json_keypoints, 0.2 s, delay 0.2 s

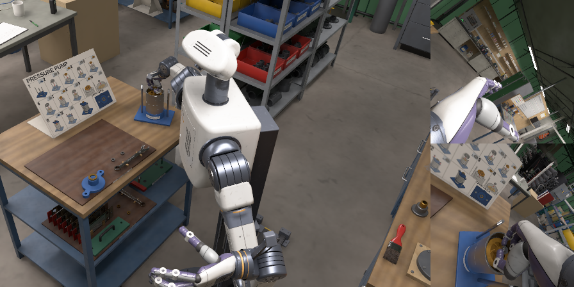R 82 -773 160, -8 -4 -100, 48 -88 0, 4, tips 20 33 107, 18 58 107, 7 45 63, -10 43 56, -22 42 51. L 294 479 591, 74 -65 15, -66 -75 3, 96, tips 15 12 123, 21 -106 124, 4 -106 125, -13 -107 122, -28 -104 102. Base. Camera 437 985 1324, -29 -72 -63, -95 29 11
{"right": {"points": [92.0, -767.7, 279.7, 76.7, -762.4, 160.2, 88.2, -783.5, 160.2], "thumb": [20.3, 32.6, 106.7], "index": [18.5, 58.3, 107.4], "middle": [6.6, 45.1, 62.6], "ring": [-10.0, 42.7, 56.1], "little": [-21.9, 42.2, 50.6]}, "left": {"points": [205.0, 557.0, 572.4, 255.8, 435.4, 592.5, 332.6, 522.3, 589.3], "thumb": [15.0, 12.0, 123.1], "index": [21.1, -105.6, 124.2], "middle": [4.0, -106.2, 125.3], "ring": [-12.6, -106.9, 121.5], "little": [-28.2, -104.4, 102.2]}, "base": [0.0, 0.0, 0.000]}

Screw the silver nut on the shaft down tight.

{"right": {"points": [84.3, -769.5, 280.9, 65.5, -761.3, 161.4, 84.6, -790.0, 161.5], "thumb": [18.6, 25.6, 106.7], "index": [17.3, 67.7, 107.8], "middle": [6.6, 44.1, 67.6], "ring": [-10.0, 41.7, 59.1], "little": [-21.4, 40.2, 52.6]}, "left": {"points": [202.0, 555.2, 573.5, 252.8, 433.7, 593.6, 329.6, 520.6, 590.7]}, "base": [-0.1, -0.1, -0.001]}
